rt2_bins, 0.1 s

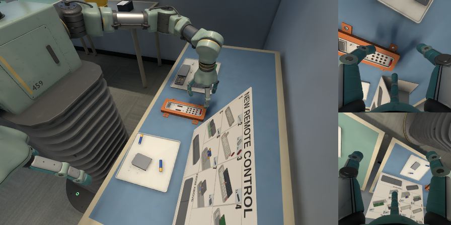R 374 -254 293, 0 0 -100, 0 100 0, 142, tips 0 -82 147, 71 41 147, -71 41 147. L 540 302 69, 0 0 -100, 54 84 0, 99, tips 0 62 147, 47 -27 147, -48 -28 147. Base. Camera 647 -253 598, -30 59 -75, 92 39 -6

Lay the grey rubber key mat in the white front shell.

0 128 128 128 128 128 128 0 128 128 128 128 128 128 128 128 128 125 138 129 128 128 122 112 128 126 128 126 129 128 130 129 128 128 128 128
